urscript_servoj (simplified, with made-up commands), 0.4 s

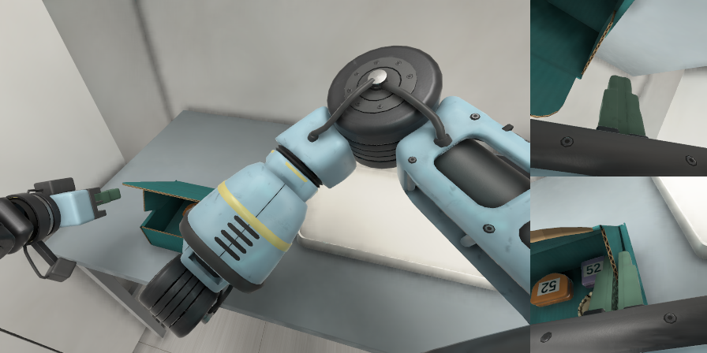R joints 124 -8 -122 109 -124 107 151, 468 -27 967, 79 -42 -45, -50 -87 -5, 3. L joints 61 55 -38 129 41 -64 52, 533 209 1022, 75 -34 -56, 25 94 -24, 0. Torso joints 447. Base. Head -11 44. Camera 171 -16 1366, 71 -14 -69, -20 -98 0
right: servoj([2.1699, -0.1349, -2.1302, 1.9026, -2.1712, 1.8749, 2.6344])
right: rq_move(249)
left: servoj([1.0602, 0.9523, -0.6704, 2.2526, 0.7202, -1.1149, 0.9115])
left: rq_move(255)
set_torso([0.447])
set_base([0.000, 0.000, 0.0000])
set_head([-0.1990, 0.7595])

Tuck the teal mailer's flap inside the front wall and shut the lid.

right: servoj([2.1718, -0.1372, -2.1307, 1.9020, -2.1713, 1.8802, 2.6367])
right: rq_move(247)
left: servoj([1.3072, 0.8205, -0.6424, 2.0908, 1.0009, -1.4993, 1.1869])
set_base([0.000, 0.000, 0.0001])
set_head([-0.2009, 0.7595])
